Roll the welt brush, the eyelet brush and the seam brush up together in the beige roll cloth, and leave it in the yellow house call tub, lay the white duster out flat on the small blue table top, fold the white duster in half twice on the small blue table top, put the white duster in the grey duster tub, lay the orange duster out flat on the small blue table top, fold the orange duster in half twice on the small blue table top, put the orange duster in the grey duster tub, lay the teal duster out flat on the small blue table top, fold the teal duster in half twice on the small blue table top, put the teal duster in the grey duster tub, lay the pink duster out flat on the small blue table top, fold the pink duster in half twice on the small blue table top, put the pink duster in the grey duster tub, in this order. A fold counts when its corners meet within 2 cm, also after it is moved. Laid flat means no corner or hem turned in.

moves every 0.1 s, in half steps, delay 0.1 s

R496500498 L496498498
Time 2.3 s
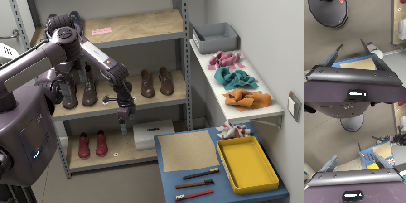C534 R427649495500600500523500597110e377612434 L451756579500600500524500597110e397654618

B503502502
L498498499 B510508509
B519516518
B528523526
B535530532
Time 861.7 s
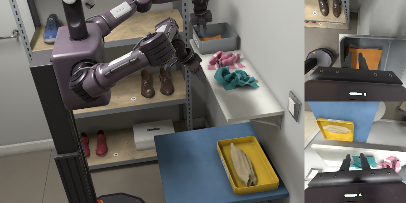C534 R539703582550587506473509596030e493624508 L552704706508598518599491507019e476637668

L493452487
L491458487
L491468489500500498500
L491482493
hold
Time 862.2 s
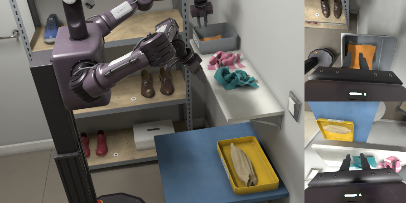C534 R539703582550587506473509596030e493624508 L552693705508598518599490507022e477633663

L491500495
hold
hold
hold
hold
hold
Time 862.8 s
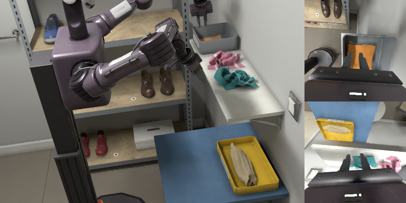C534 R539703582550587506473509596030e493624508 L552693705508598518599491507022e477633664

L489500495
hold
L491498495
hold
hold
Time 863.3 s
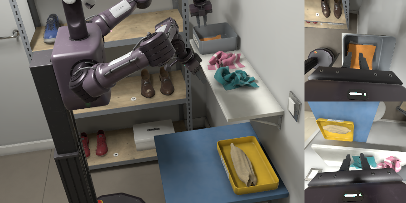C534 R539702582550587506473509596030e493624508 L551692705508598518599490507022e476632665

R504500496 L487496492498500502500
R512500497500500504500 L483492490496500502503
R524502501499500508500 L478486483494500499500
R532504502499500512500 L470482480490500501504
R536506502498500514500 L464480480486502500500
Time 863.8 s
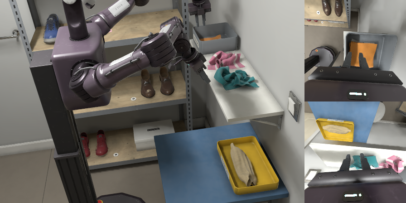C534 R544703583544589505473508596030e494625510 L548690702507599513599492507023e472627667

R540506503498498514500 L463482475486502500505
R538506502499498512500 L461486471486502502500
R534506500499500512497 L459490471484500502500
R530508500499500512500 L459494469484500502500
R526508501499498512500 L458500465484502502503
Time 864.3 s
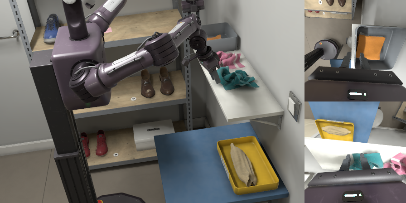C534 R555706584533594504471506596030e496629517 L539687696506600498600494507028e462621675

R524512501499498510500 L453506458484504500500
R524514501499500510500 L449510454482502500500
R520514500499500510500 L448512449480502502500
R518514500499498510500 L448514448480504502504
R518516498499498510500 L448518446478504501500e460520535
